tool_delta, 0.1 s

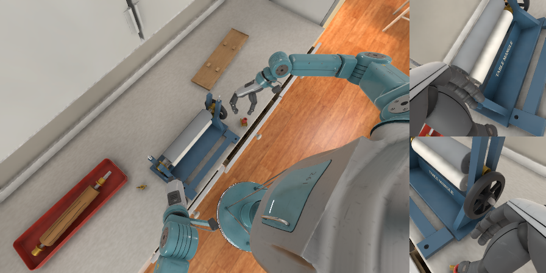R 164 704 380, 3 87 -49, -96 16 23, 38, tips 15 20 124, 21 73 125, 4 73 125. L -77 660 48, -3 100 4, 32 5 -95, 38, tips 15 -21 125, 21 -73 126, 4 -73 125. Base. Camera 801, 1 93 35, 100 -1 0

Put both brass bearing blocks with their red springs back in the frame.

R504488504498485488501t500499500i500500500m500500499 L481517517498501507500t501500500i500499500m500500500 B500500500
